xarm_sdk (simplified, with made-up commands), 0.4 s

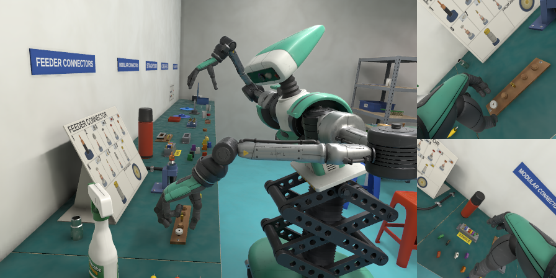R 465 -305 988, 0 1 -100, 100 0 0, 96, tips 15 -12 123, 21 106 124, 4 106 125, -13 107 122, -28 104 102. L 535 404 709, -1 0 -100, -97 26 1, 46, tips 15 -16 124, 24 -77 125, 7 -77 125, -10 -41 66, -21 -39 59. Camera 519 1041 1075, -7 -97 -24, -100 6 5
right.set_servo_cartesian([464.9, -304.6, 988.4, -179.7, -0.4, 90.0])
right.set_gripper_position(850)
right.move_thumb(14.9, -12.0, 123.1)
right.move_index(21.1, 105.6, 124.2)
right.move_middle(3.9, 106.3, 125.3)
right.move_ring(-12.6, 106.7, 121.6)
right.move_little(-28.1, 104.4, 102.2)
left.set_servo_cartesian([534.7, 403.7, 708.7, 179.6, 0.1, -105.1])
left.set_gripper_position(408)
left.move_thumb(14.8, -16.2, 124.2)
left.move_index(23.9, -77.1, 125.4)
left.move_middle(6.8, -77.4, 125.5)
left.move_ring(-9.5, -40.7, 65.7)
left.move_little(-21.2, -39.4, 59.3)

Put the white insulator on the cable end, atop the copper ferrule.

right.set_servo_cartesian([465.0, -304.7, 988.2, -179.7, -0.4, 90.0])
left.set_servo_cartesian([534.2, 403.3, 705.6, 179.6, 0.1, -105.0])
left.set_gripper_position(400)
left.move_thumb(14.8, -17.8, 124.2)
left.move_index(23.9, -75.7, 125.4)
left.move_middle(6.8, -75.9, 125.5)
left.move_ring(-9.6, -40.7, 65.9)
left.move_little(-21.3, -39.1, 58.7)
